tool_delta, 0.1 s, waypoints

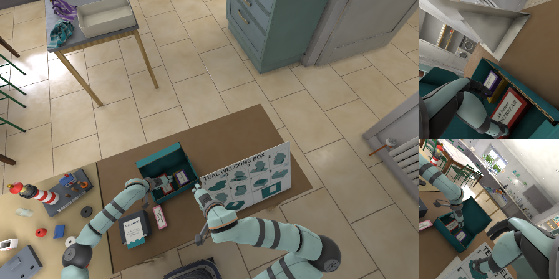R -55 747 147, -7 99 12, -50 -14 86, 52, tips 13 7 104, 17 72 105, 3 72 105. L -265 1029 283, -11 97 21, -88 0 -47, 64, tips 13 -1 105, 18 -78 105, 3 -78 106. Base. Camera 1878, -3 89 45, 100 4 0

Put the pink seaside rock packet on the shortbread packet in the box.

R500499500500500498500t500500500i500500500m500500500 L514508460500503501501t500500500i500500500m500501500 B500500500
